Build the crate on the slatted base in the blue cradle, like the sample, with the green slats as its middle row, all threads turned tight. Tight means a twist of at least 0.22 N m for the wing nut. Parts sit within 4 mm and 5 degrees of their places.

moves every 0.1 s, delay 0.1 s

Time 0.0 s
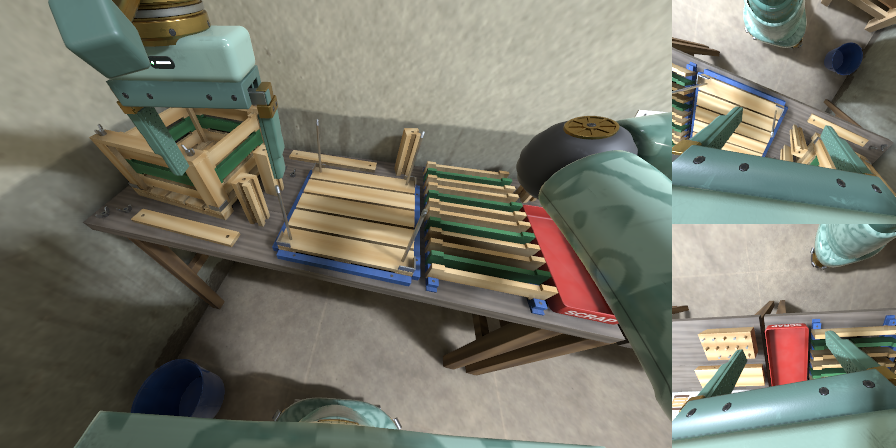C551 R632574278501600500400501505110e566538303 L468544305500600499400500505110e400496284

hold
R500497499 L500497499
R500492499e500494497 L500492498e501487494
R500485499e499488495 L500485498e502477490
R500479498501500500500e499483494 L500478497501500500500e502473489
R500474498e499478493 L500474498e503472489
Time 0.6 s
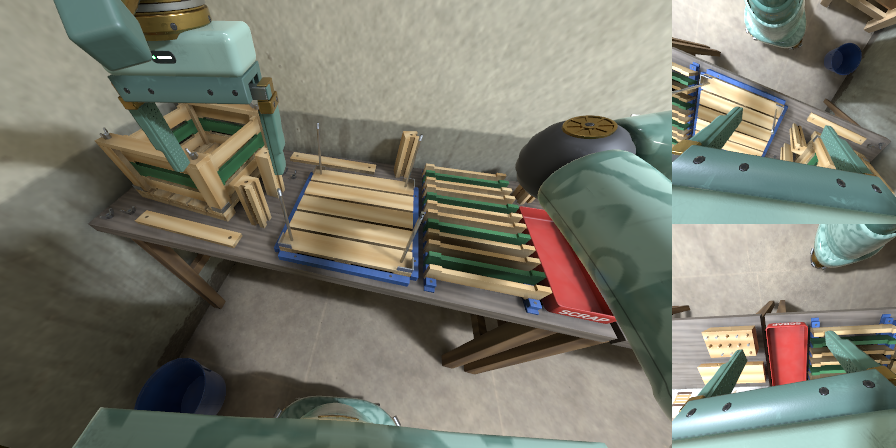C551 R632573280501600500400501505110e566538304 L468542307499600500400499505110e401493283

R500475499e499478493 L500475500e503473491
R500478500e498480493 L500477500e502475492
R500480500e498482494 L500479500e502477494
R500479500e498481494 L500479500e502477494
R499479500e498481494 L500479500e502477494
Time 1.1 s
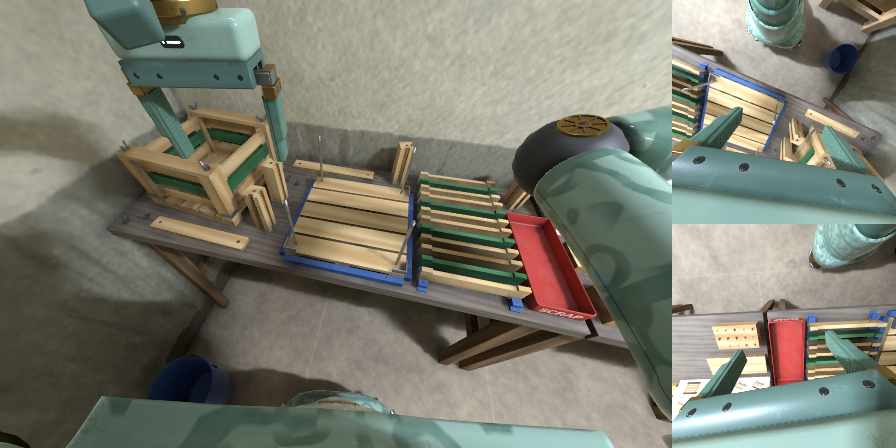C551 R633572285501600500400501505110e566538305 L469542312499600500400499506110e403491283

R499479499e499481494 L500479500e502478495
R500480499e499482495 L500480500e502478495
R500480500e499483495 L500481500e502479495
R500482501e499484495 L500482500e501480496
R500484500e499485495 L500484500e501480497
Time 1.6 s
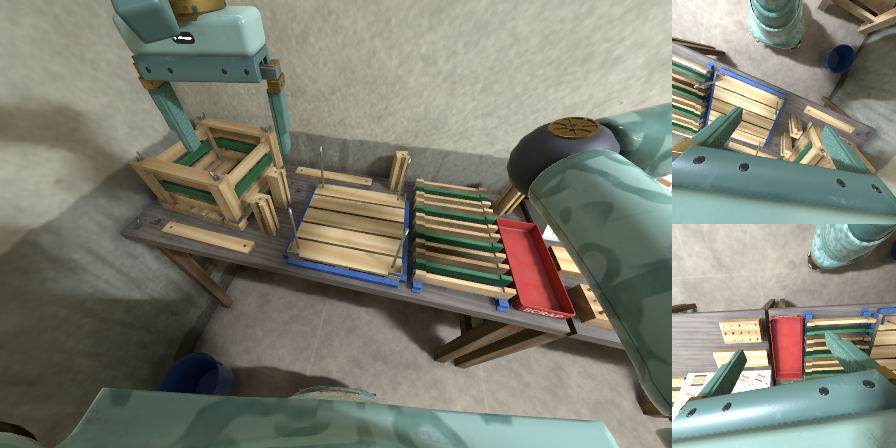C551 R633572289501600500400501505110e565540306 L469542316499600500400500505110e404490285

R500488500e499490495 L500488500e501483498
R500494500499500500500 L500494500e501490499
hold
hold
L500499500500500500500
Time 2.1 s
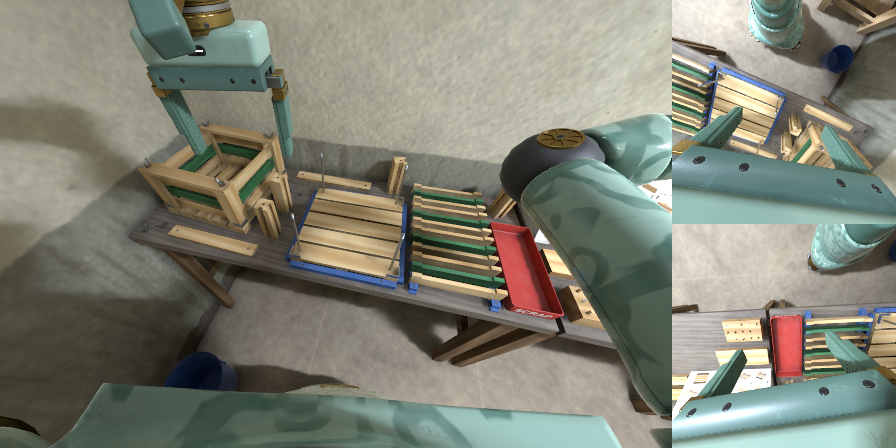C551 R633575290501600499400501505110e565542306 L469544318499600500400499505110e404491285

hold
hold
B501500499
B505501497
B509502494
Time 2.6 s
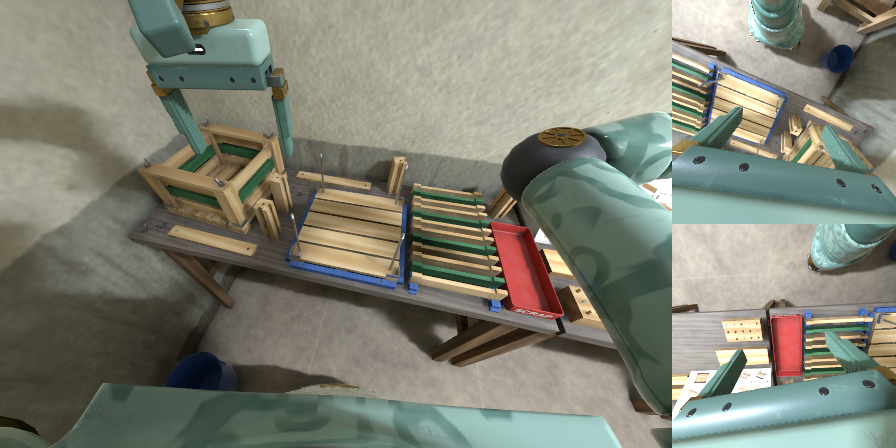C551 R633574290501600499400501505110e565542306 L469544318499600500400499505110e404491286

B512502491
B516502489
B519503487
B522503485
B524503484
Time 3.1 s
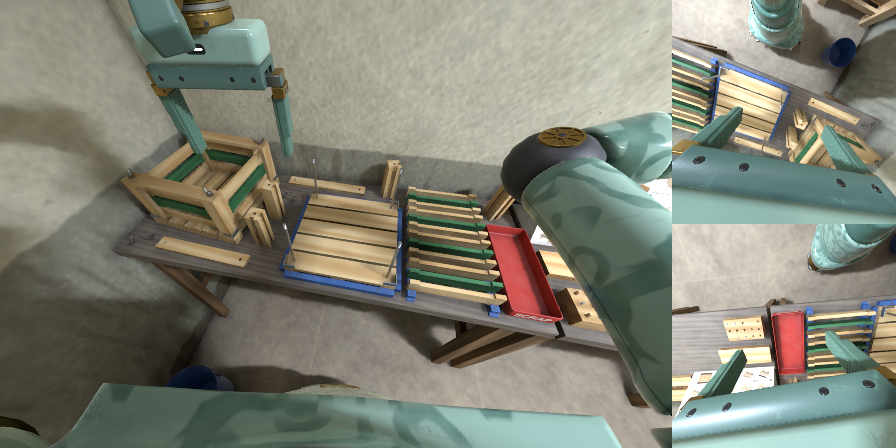C551 R633574290501600499400501505110e565542306 L469544318499600500400499505110e404491286

B525504483
B526504482
B526504482
B526504483
B525504483
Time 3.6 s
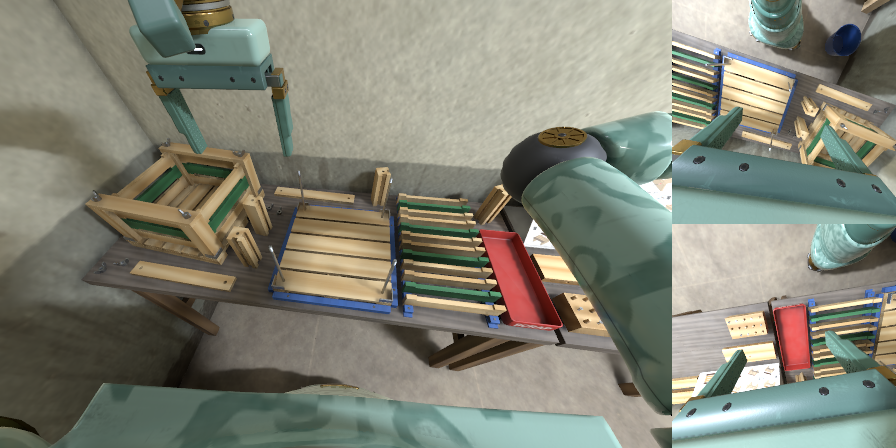C551 R633574290501600499400501505110e565542306 L469544318499600500400499505110e404491286

B523503484
B522503485
B519503487
B516503489
B513502491
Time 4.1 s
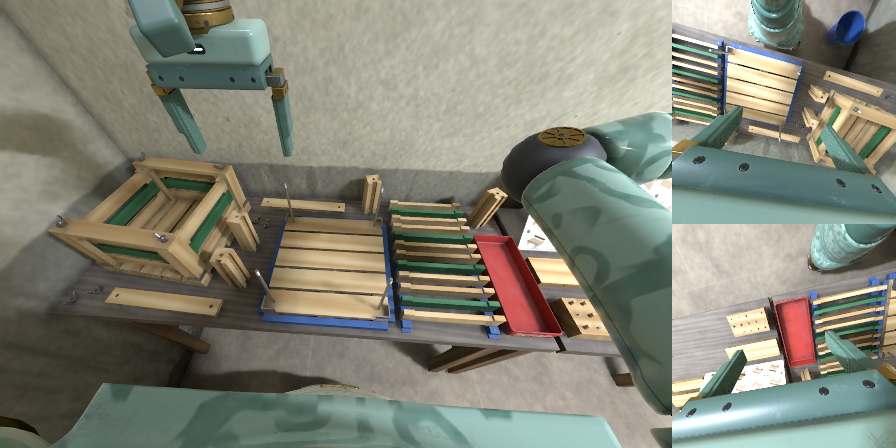C551 R633574290501600499400501505110e565542306 L469544318499600500400499505110e404491285

B509501494
L500499499 B505501497
hold
hold
hold
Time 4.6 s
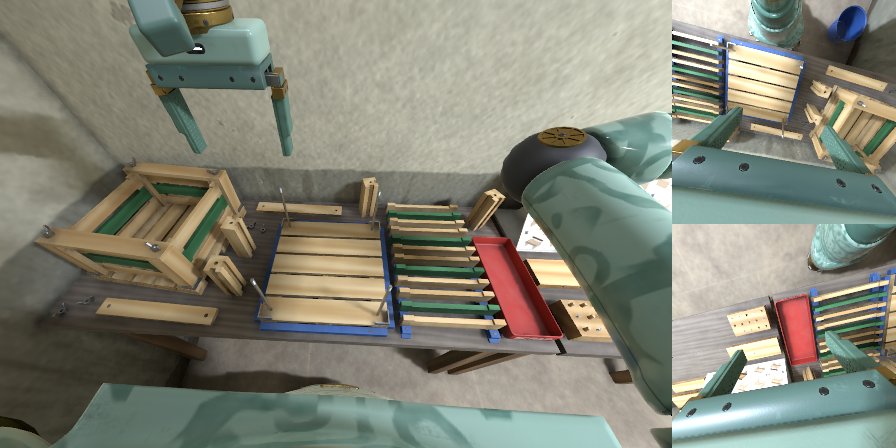C551 R633574290501600499400501505110e565542306 L469544318499600500400499505110e404491286

hold
hold
L496505502
L492513505500501500460
L486523510500501500460
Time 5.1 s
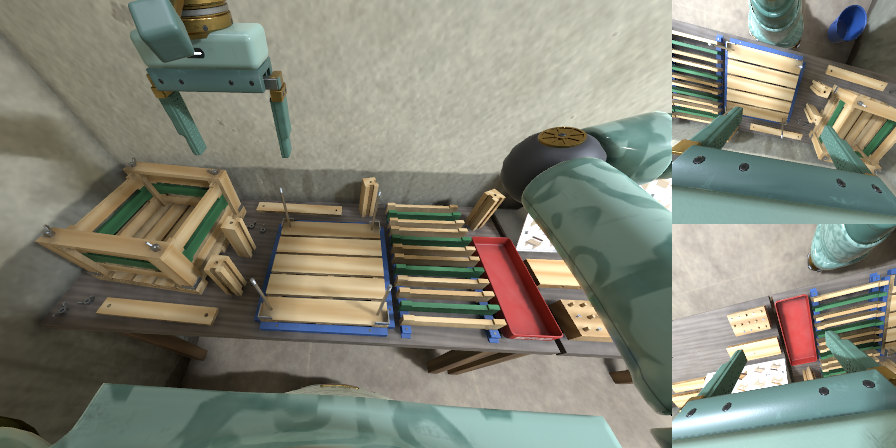C551 R633574290501600499400501505110e565542306 L467547319499600500400499506099e403493286

L482530514500501500467
L479535516500502500500
L477538517500502500500
L476539518500502500500
L477539518500502500500
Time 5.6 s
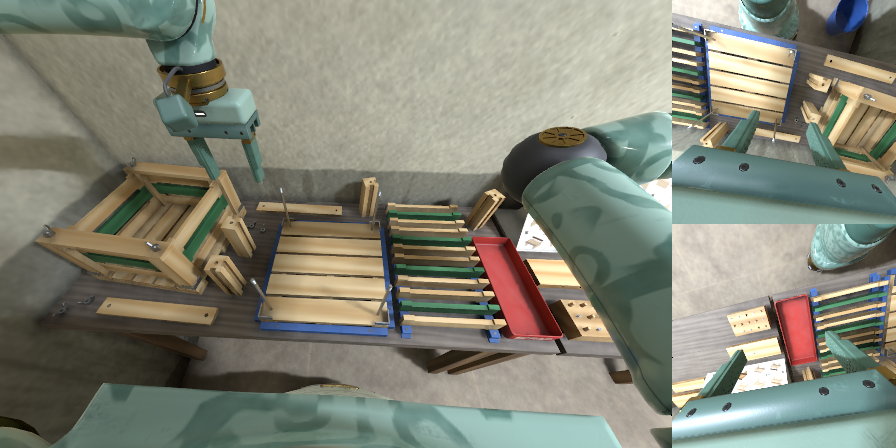C551 R633574290501600499400501505110e565542306 L456567328499600499400500510066e395507290

L477538517501502500500
L477538517501502500500
L477538517500502500500
L477538517500502500500
L477538517501502500500
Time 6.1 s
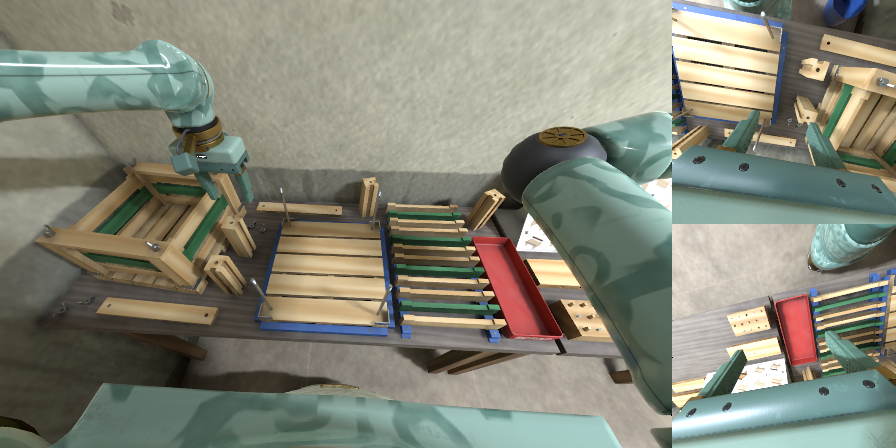C551 R633574290501600499400501505110e565542306 L443589337500600498401500514066e389521292

L477538517501502500500
L478538517501502500500
L478539518501502500500
L479536517
L481533515500501500500
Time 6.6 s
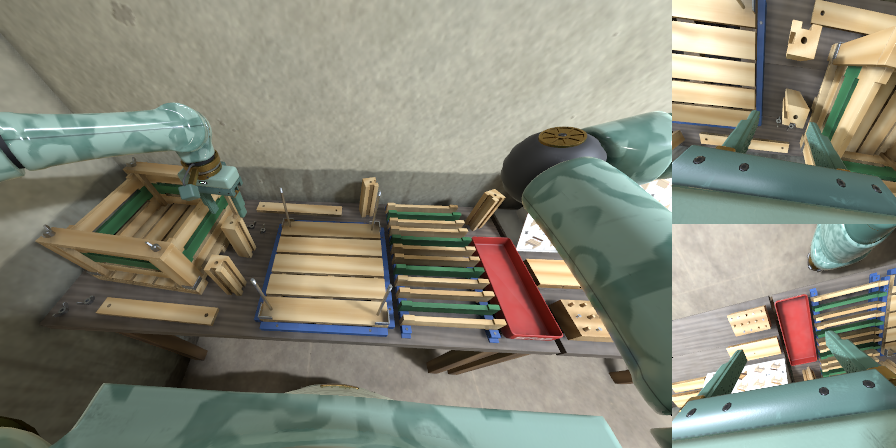C551 R633574290501600499400501505110e565542306 L430610347500600499402500517066e388534293

L487526510
L493517506501501500500
L498507503
hold
hold
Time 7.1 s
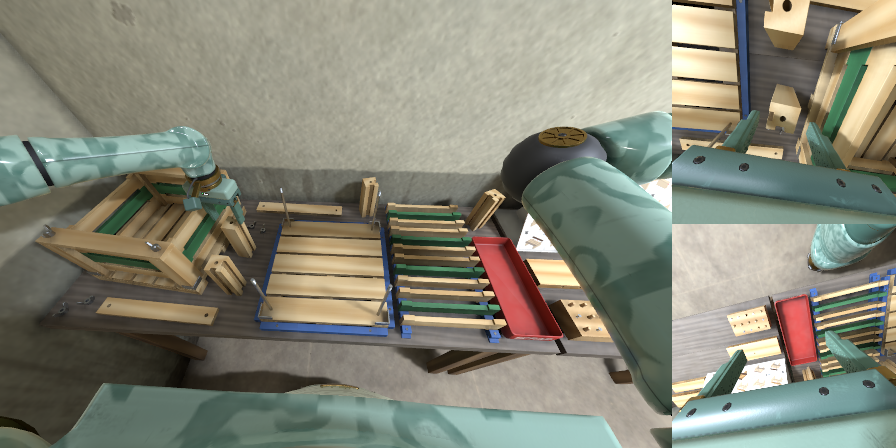C551 R633574290501600499400501505110e565542306 L426619350500600499402500519066e389539294

hold
hold
L500499499
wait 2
L500506500
L501514500
L501520500
L501522499
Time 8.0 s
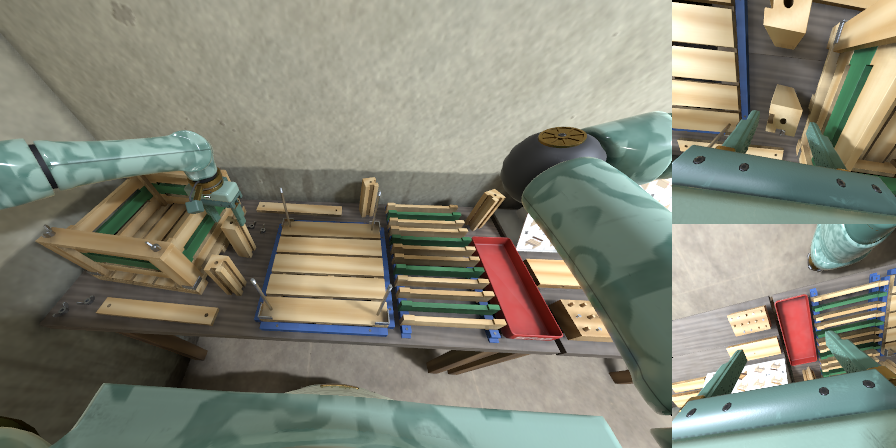C551 R633574290501600499400501505110e565542306 L427623350499600499402500519066e390542294

L499518499
L500513499
L500507500
hold
hold
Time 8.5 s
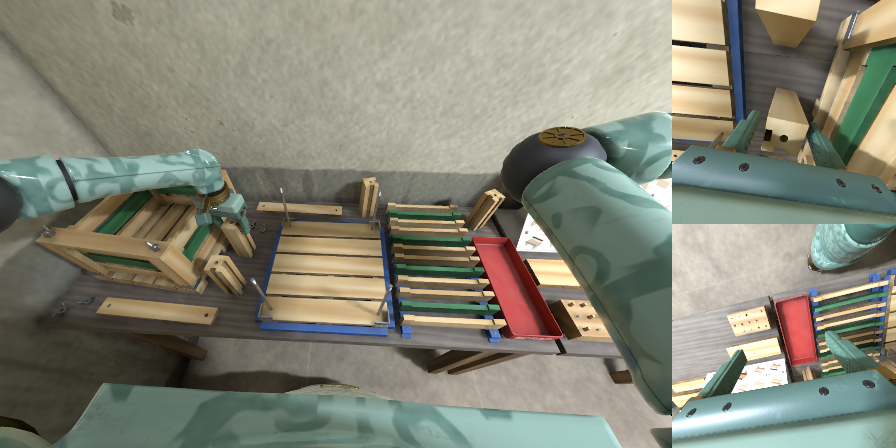C551 R633574290501600499400501505110e565542306 L427631350500600499402500519066e391546295

L500499499500500500460
L500499499500500500460
L500499499500500500460
L500499500500500500490
L500499500500500500490
L500499499500500500490
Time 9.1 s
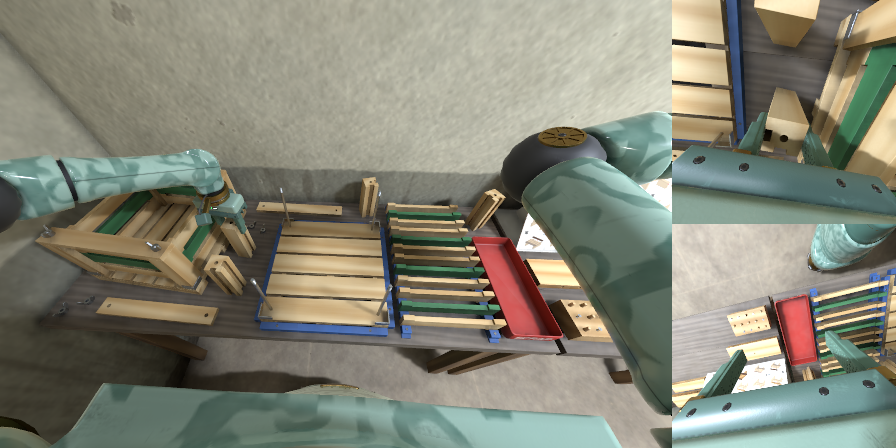C551 R633574290501600499400501505110e565542306 L427631350499600499402500519044e391545295

hold
L500499500
hold
hold
hold
L500491499
